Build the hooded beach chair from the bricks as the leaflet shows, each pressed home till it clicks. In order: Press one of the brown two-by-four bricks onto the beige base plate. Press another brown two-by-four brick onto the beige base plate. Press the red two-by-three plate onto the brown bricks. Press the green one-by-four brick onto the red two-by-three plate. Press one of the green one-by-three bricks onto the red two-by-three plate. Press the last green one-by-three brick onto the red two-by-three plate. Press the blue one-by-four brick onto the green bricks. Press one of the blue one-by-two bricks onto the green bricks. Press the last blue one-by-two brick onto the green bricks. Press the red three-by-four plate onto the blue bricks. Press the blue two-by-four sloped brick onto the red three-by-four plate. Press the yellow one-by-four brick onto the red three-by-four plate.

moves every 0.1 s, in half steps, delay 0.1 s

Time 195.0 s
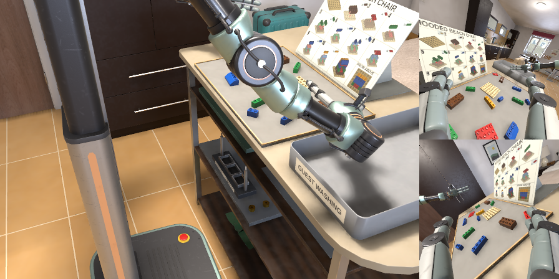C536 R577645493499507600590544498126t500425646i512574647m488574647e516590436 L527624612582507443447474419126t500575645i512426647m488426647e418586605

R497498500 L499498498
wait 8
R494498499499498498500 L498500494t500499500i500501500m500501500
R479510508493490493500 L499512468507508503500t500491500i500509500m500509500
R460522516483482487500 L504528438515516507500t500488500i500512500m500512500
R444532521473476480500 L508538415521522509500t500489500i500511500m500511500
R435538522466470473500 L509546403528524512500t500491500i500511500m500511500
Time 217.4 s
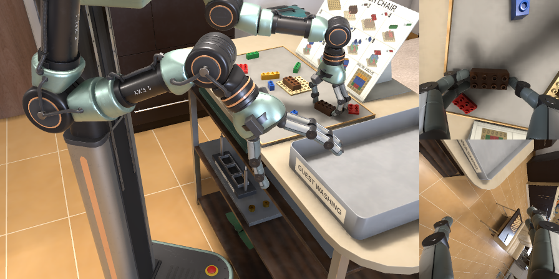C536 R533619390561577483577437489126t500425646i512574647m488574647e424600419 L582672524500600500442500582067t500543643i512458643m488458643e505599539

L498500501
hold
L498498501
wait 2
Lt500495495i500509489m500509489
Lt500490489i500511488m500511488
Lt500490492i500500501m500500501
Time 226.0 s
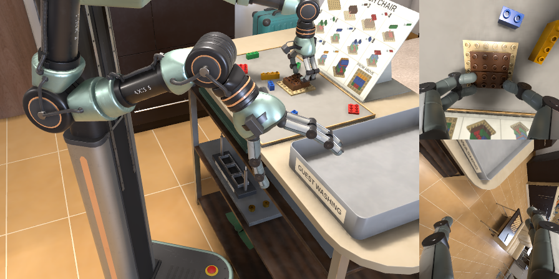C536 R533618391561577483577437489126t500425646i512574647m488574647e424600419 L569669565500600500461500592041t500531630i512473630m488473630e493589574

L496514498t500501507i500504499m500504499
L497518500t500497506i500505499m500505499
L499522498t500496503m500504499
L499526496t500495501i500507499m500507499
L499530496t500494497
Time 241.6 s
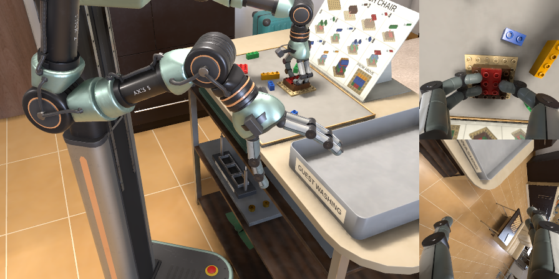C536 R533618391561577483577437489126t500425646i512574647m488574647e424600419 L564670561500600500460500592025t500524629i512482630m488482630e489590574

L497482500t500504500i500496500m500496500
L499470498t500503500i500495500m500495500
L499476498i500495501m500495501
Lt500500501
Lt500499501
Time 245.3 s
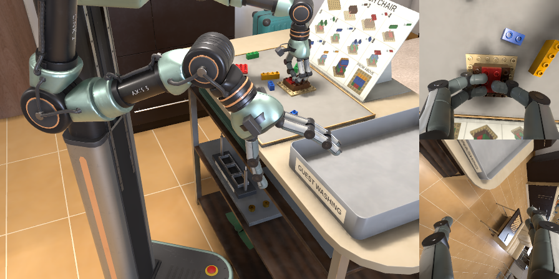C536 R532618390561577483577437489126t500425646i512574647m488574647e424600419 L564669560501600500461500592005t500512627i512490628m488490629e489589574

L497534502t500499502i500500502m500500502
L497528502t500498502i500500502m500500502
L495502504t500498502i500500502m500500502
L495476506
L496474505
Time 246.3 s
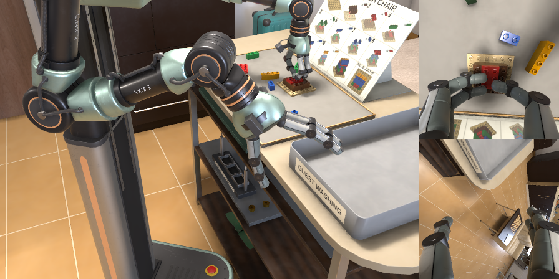C536 R532618391561577483577437489126t500425646i512574647m488574647e424600419 L564666561500600500460500592007t500513629i512488630m488489631e488588577

Lt500501500i500499500m500498500
L496490498500498500500t500506500i500494500m500494500
L491480494500496500500
L468482476500492500500t500504500
L443492452500490500500
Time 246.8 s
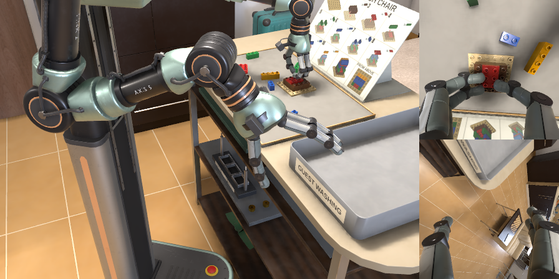C536 R533618391561577483577437489126t500425646i512574647m488574647e424600419 L563664560500600500459500591016t500517629i512484630m488484631e488587578

L423496437500486500500
L417496432500484500500
L419498432500482500500
L428498441500482500500
L442500453500486500500
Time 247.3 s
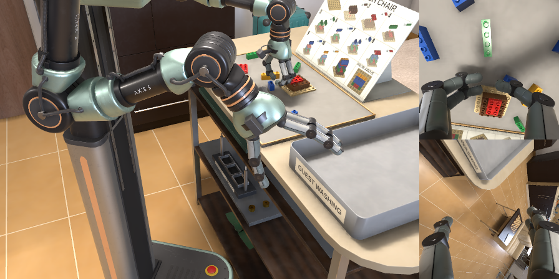C536 R533618391561577483577437489126t500425646i512574647m488574647e424600419 L545663545500600500447500585019t500518629i512482630m488482631e472590574

L453504462500488500500
L470508475498492501500
L485512486498496501500
L494512495
hold
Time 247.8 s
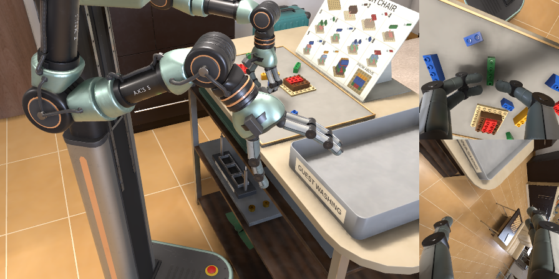C536 R532618390561577483577437489126t500425646i512574647m488574647e424600419 L534664536500600500439500579019t500518629i512482630m488482631e462593566

hold
hold
hold
L498510501
L498522504
L497528502
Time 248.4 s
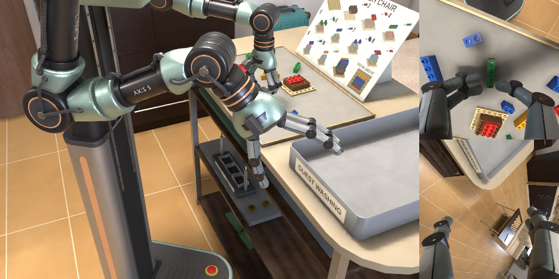C536 R533618391561577483577437489126t500425646i512574647m488574647e424600419 L534666536500600500439500579019t500518629i512482630m488482631e461593565

L497526500
L500520500
L500514500
hold
hold
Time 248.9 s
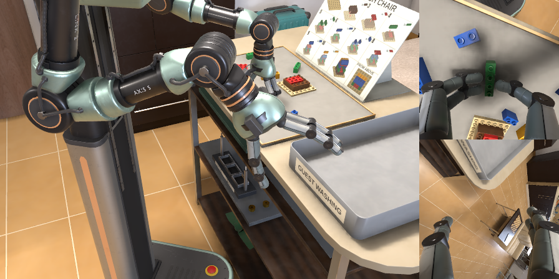C536 R533618391561577483577437489126t500425646i512574647m488574647e424600419 L534673536500600500439500579019t500518629i512482630m488482631e461595562

hold
Lt500494500i500505500m500505500
hold
Lm500505500
Lt500497500i500505500m500505500
Lt500502500i500501500m500501500
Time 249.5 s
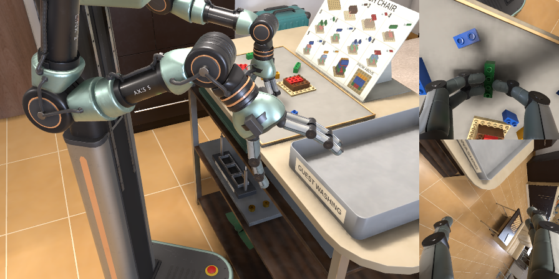C536 R533618391561577483577437489126t500425646i512574647m488574647e424600419 L534673536500600500439500579010t500514629i512486631m488486631e461595562

Lt500499498i500502499m500502498
Lt500496496i500503497m500503497
Lt500493496i500505497m500506497
L499494498
L497486500
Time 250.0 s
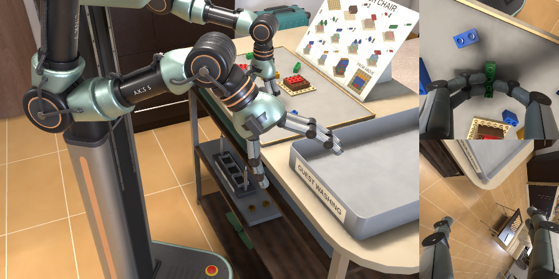C536 R533618391561577483577437489126t500425646i512574647m488574647e424600419 L534673536500600500439500579010t500514629i512487630m488487630e461595562

L502472503500498500500
L509458509500492500500
L528458522500480500500
L552470541500462500500
L574478555500444500500
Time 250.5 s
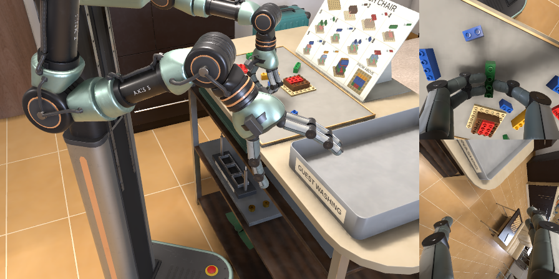C536 R532618390561577483577437489126t500425646i512574647m488574647e424600419 L536665538500600500433500575010t500514629i512487630m488488631e464592568

L584484563500432500500
L584486563500426500500
L576490558500424500500
L566492551502424499500
L557492545502424499500
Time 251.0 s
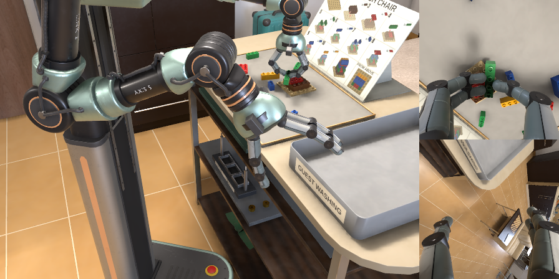C536 R533618391561577483577437489126t500425646i512574647m488574647e424600419 L558661555499600499402500521010t500514629i512487630m488488631e484587578

L546496536500432500500
L535500529502444499500
L524504520502458499500
L511508509499480498500
L504508502500494497500
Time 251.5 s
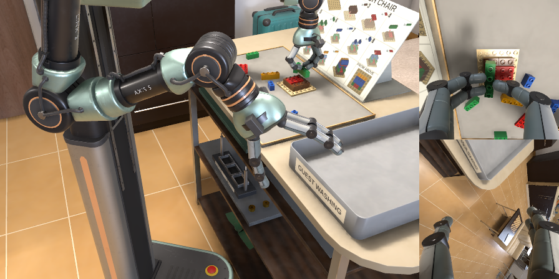C536 R533618391561577483577437489126t500425646i512574647m488574647e424600419 L571661564499600500407499463010t500514629i512487630m488488631e494586577

L497504500502498499500
hold
hold
hold
hold
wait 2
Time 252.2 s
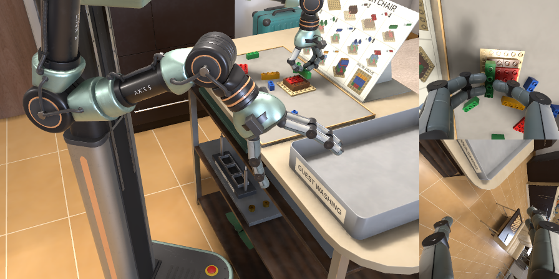C536 R533618391561577483577437489126t500425646i512574647m488574647e424600419 L572663565500600500408500460010t500514629i512487630m488488631e495587576

L499500498
L500504500
L500506500
L499508498
L499506498
L499504498
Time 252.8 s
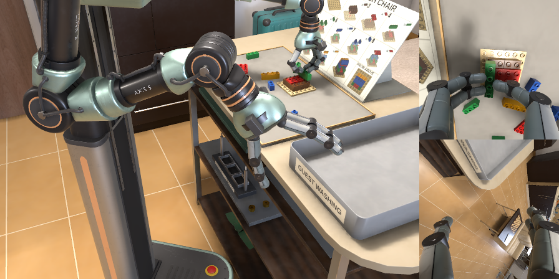C536 R533618391561577483577437489126t500425646i512574647m488574647e424600419 L572665565500600500408500460010t500514629i512487630m488488631e495588575

L496502498
hold
L494500499
L497502500
L497506500
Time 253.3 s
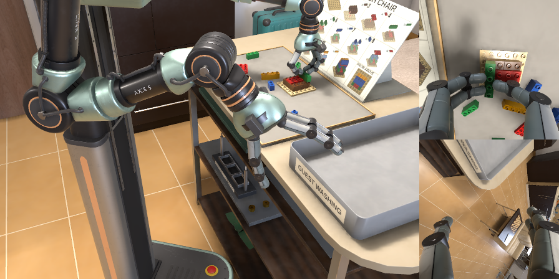C536 R533618391561577483577437489126t500425646i512574647m488574647e424600419 L572666565500600500408500460010t500514629i512487630m488488631e495588574

L497510500
L497516500
L496518501
L497518500
L497520500
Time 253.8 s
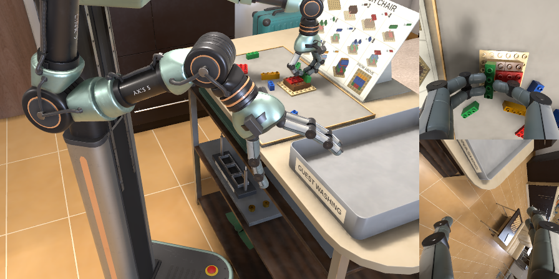C536 R532618390561577483577437489126t500425646i512574647m488574647e424600419 L572667565501600500408501460010t500514629i512487630m488487630e495589573

L497524500
L498528501
L498526501
L498522501
L498510501
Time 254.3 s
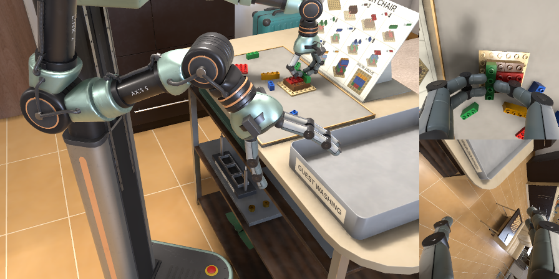C536 R532618390561577483577437489126t500425646i512574647m488574647e424600419 L572668564501600500408501460011t500516628i512488628m488488628e496589573

L497496500
L497496500
hold
hold
L497498500t500494497m500504498
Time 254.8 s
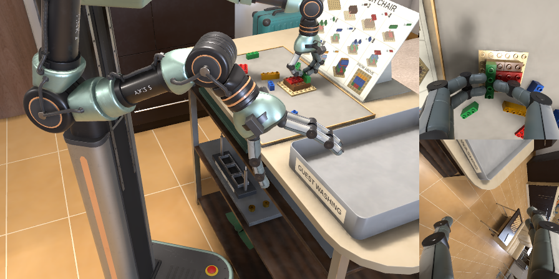C536 R533618391561577483577437489126t500425646i512574647m488574647e424600419 L572667564500600500408500460010t500515629i512488629m488488630e495589574

L498496501t500498499i500501499m500502499
L498488501t500501500i500499500m500499500
L497478502500502500500t500503500i500498500m500498500
L497466517500510500500t500504500i500496500m500496500
L500464537500522500500i500496500m500495500
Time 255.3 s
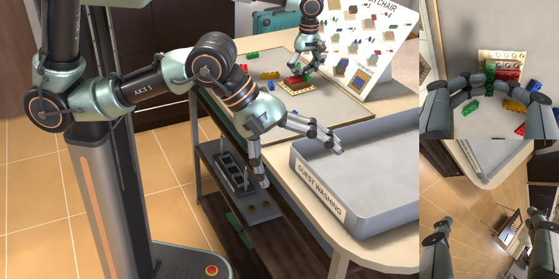C536 R533618391561577483577437489126t500425646i512574647m488574647e424600419 L572665565500600500408500460011t500516629i512487630m488488630e495588575

L499476564500540500500
L499492584500556500500i500498501
L499500584500564500500
L499504577500568500500
L498512558500564500500
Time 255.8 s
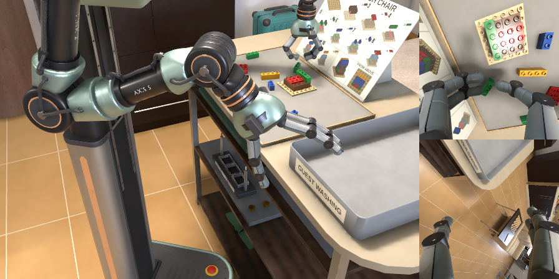C536 R533618391561577483577437489126t500425646i512574647m488574647e424600419 L572660583500600500400500501019t500519629i512483630m488483630e496578586

L499518540500552500500
L499518523502534499500
L497514507502516499500
L496508501
hold
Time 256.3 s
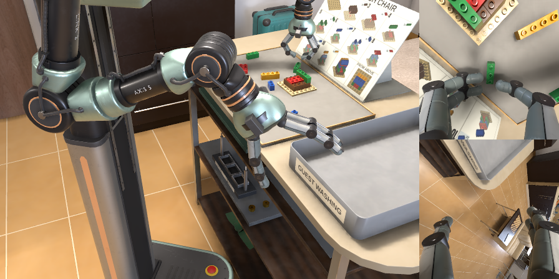C536 R533618391561577483577437489126t500425646i512574647m488574647e424600419 L572665593500600500408500540019t500519630i512483631m488483630e498577586

hold
hold
hold
L497508500
L498520501
L498526501
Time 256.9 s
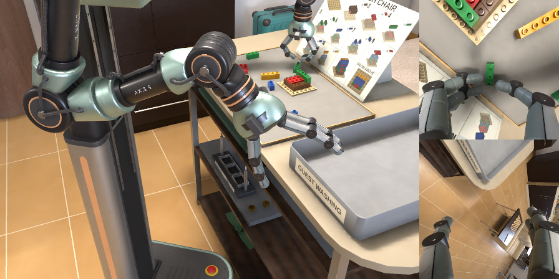C536 R533618391561577483577437489126t500425646i512574647m488574647e424600419 L572667593500600500408500540019t500519630i512483631m488483630e498578585

L497526500
L498520497
L498512497
L497504500
hold
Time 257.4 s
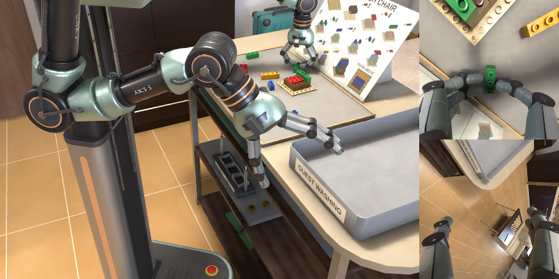C536 R533618391561577483577437489126t500425646i512574647m488574647e424600419 L572673593500600500408500540019t500519630i512483631m488483630e500581581

hold
Lt500495500i500504500m500504500
Lt500494500i500505500m500505500
Li500505500
Lt500499500i500505500m500505500
Lt500502500i500501500m500505500
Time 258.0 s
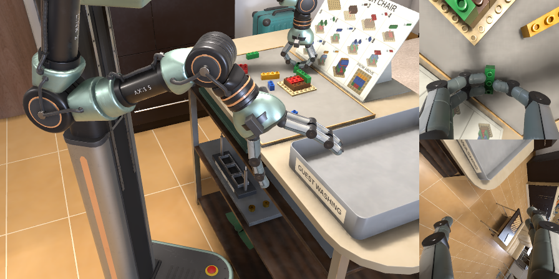C536 R533618391561577483577437489126t500425646i512574647m488574647e424600419 L572673593500600500408500540010t500514630i512487631m488487630e500582580

Lt500501500m500499500
Lt500497498i500501499m500500499
Li500503498m500501498
L497496500i500502499m500502499
L497486500t500496498i500503498m500503499
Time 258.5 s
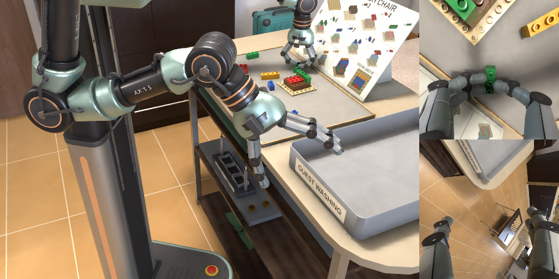C536 R533618391561577483577437489126t500425646i512574647m488574647e424600419 L572673593500600500408500540010t500515629i512488630m488488630e500582580

L498472497i500504499
L493454490500508500500t500495497i500504498
L488442477500518500500t500494497i500505498m500504498
L478444449500534500500
L470454423500550500500
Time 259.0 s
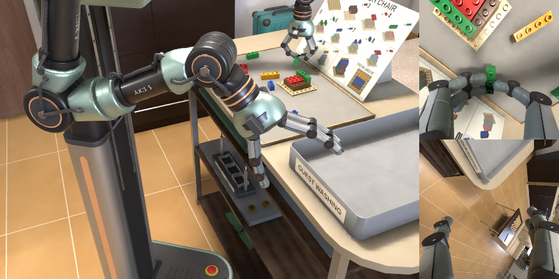C536 R533618391561577483577437489126t500425646i512574647m488574647e424600419 L571663589500600501413500549010t500515630i512488631m488488630e497577586

L465470417498560501500t500493496i500506497m500506497
L468484422498564501500
L475494434500558500500
L479500451500548500500
L487506468498530501500
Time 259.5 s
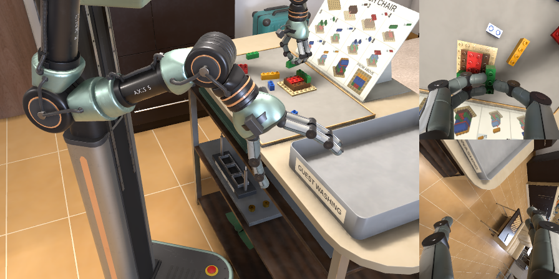C536 R533618391561577483577437489126t500425646i512574647m488574647e424600419 L563657570500600501451500587010t500515630i512488631m488488630e489577588

R497498500 L493510483498514501500
hold
hold
L497500500
hold
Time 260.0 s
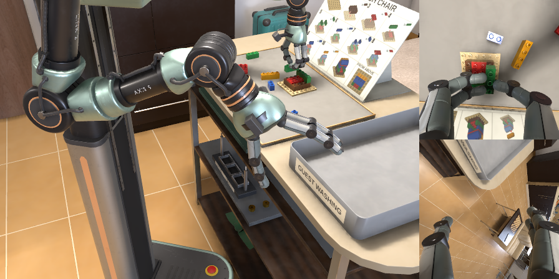C536 R533618391561577483577437489126t500425646i512574647m488574647e424600419 L562659566500600500460500592010t500515630i512488631m488488630e488580586

L497498500
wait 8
L498502501
L498508501502498499500
L497512500
L499514498500500500500
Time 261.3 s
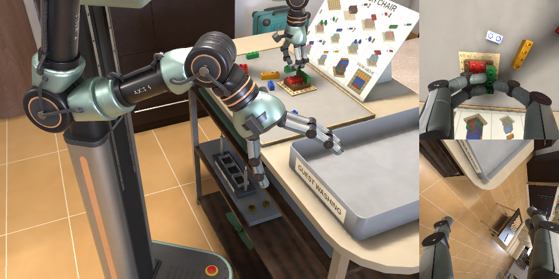C536 R533618391561577483577437489126t500425646i512574647m488574647e424600419 L562660567500600500460500591010t500515630i512488631m488488630e487581585

L500516500
L500518500
L500512500
L500506500
L499502498
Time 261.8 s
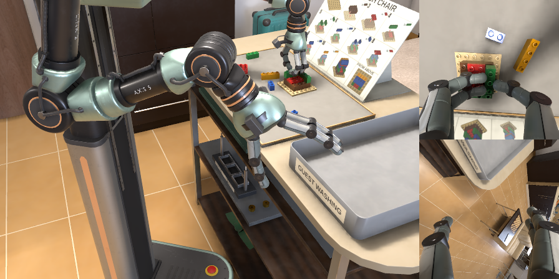C536 R533618391561577483577437489126t500425646i512574647m488574647e424600419 L562665567500600500460500591010t500515630i512488631m488488630e488584582

L500500497
L498502497
L499504498
L497506500
L497512500
